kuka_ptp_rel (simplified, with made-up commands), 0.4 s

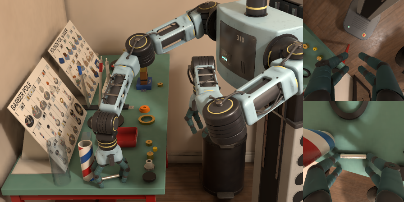R joints 77 9 -110 56 89 -67 -124, 536 -70 16, -1 -5 -100, -99 10 0, 58, tips 18 -38 131, 19 37 131, -19 37 131, -19 -37 131. L joints 75 17 -94 131 74 -93 50, 234 1 158, 0 0 -100, -44 90 0, 22, tips 19 19 131, 19 -20 131, -19 -19 131, -19 19 131. Torso joints 712. Base. Camera 822 1059 906, -32 -82 -47, -92 39 -5

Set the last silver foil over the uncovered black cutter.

R: PTP_REL {A1 0.89, A2 0.65, A3 0.28, A4 1.37, A5 0.08, A6 -0.68, A7 0.49}
R: GRIP(41.7)
R: SET_index({index_x 0.0, index_y -1.0, index_z 0.0})
R: SET_middle({middle_x 0.0, middle_y -1.2, middle_z 0.0})
L: GRIP(22.5)
